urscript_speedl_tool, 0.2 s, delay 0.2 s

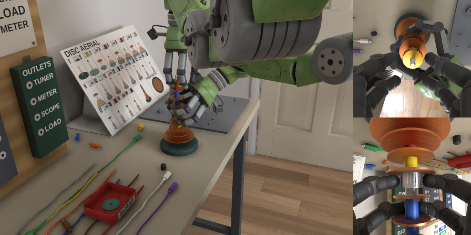R -32 415 860, -81 52 -29, 34 0 -94, 25, tips 18 -22 131, 18 19 131, -18 11 128, -18 -12 128. L 3 311 859, 1 100 0, 41 0 91, 31, tips 19 23 146, 18 -23 146, -18 -23 147, -18 23 147. Base. Camera 520, -2 44 90, 100 4 0

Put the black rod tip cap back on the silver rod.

speedl(in_tool([0.000, 0.000, 0.000, 0.00, 0.00, 0.00]), a=5) # right
rq_move(202) # right
set_thumb([0.000, 0.000, 0.000]) # right
set_index([0.000, 0.000, 0.000]) # right
set_middle([0.000, -0.005, -0.003]) # right
set_ring([0.000, 0.006, -0.004]) # right
speedl(in_tool([-0.004, -0.006, -0.116, 0.00, 0.00, 0.00]), a=5) # left
rq_move(199) # left
set_thumb([0.000, 0.019, 0.005]) # left
set_index([0.000, -0.037, 0.011]) # left
set_middle([0.000, -0.037, 0.011]) # left
set_ring([0.000, 0.037, 0.011]) # left
set_base([0.000, 0.000, 0.00])
